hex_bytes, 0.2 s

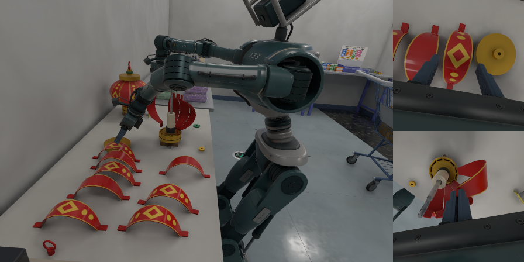R -144 290 1101, 0 100 0, -85 0 52, 2. L -283 443 871, -50 87 1, 1 0 100, 68. Base. Camera 1319, 3 41 91, 100 -8 0

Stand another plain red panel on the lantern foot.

80778B803800800800FFF7FA8088CF7F88177FE61C800800800
